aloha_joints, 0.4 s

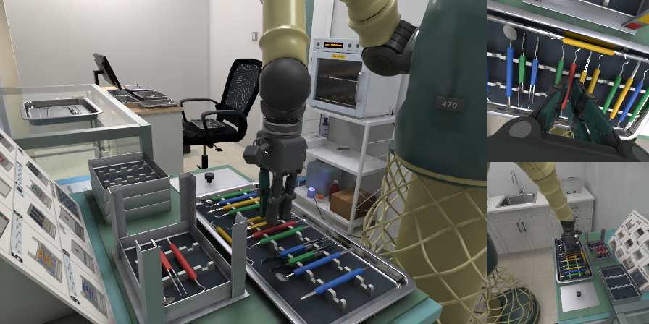R joints 136 12 20 115 -46 -31 63, 674 -130 73, 1 0 -100, -26 -97 0, 11. Torso joints 661. Camera 1109 223 375, -66 -67 -35, -72 69 3
[2.375, 0.204, 0.346, 2.015, -0.803, -0.547, 1.099, 0.10, 0.661]

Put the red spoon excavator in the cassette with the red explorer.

[2.357, 0.203, 0.344, 2.016, -0.827, -0.532, 1.072, 0.10, 0.660]
